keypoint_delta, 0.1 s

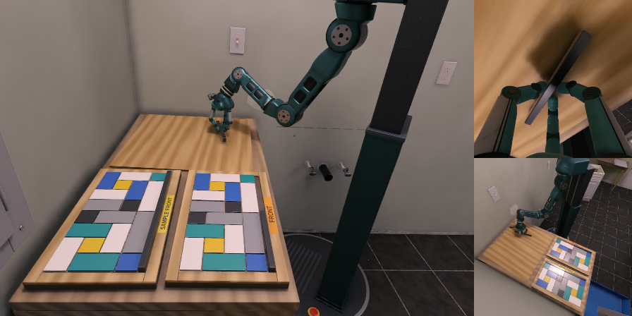R -37 525 1215, 0 100 0, 98 0 21, 18, tips 0 -20 153, 14 8 151, -14 8 152. Base. Camera 565, 3 49 87, 100 -6 0

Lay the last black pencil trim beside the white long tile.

R500483498512500507484500501t500509497i498496498m503495498 B500500500
